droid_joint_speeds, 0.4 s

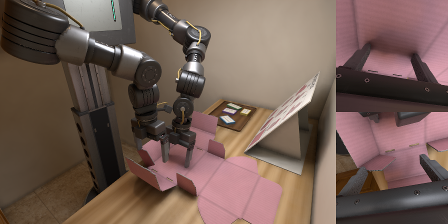R joints 76 7 -111 83 -65 -14 69, 486 -64 91, 5 1 -100, 99 12 5, 110. L joints 64 7 -105 64 -50 -9 61, 511 30 16, 3 -23 -97, 99 11 0, 86. Torso joints 933. Base. Camera 887 -367 488, -65 62 -45, 70 71 -3

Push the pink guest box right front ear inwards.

[0.02, -0.03, 0.00, -0.18, 0.10, -0.04, -0.15, 0.01, 0.00, 0.00, 0.00, 0.01, 0.00, -0.01, 0.00, 0.22, 0.000, 0.000, 0.000, 0.000]
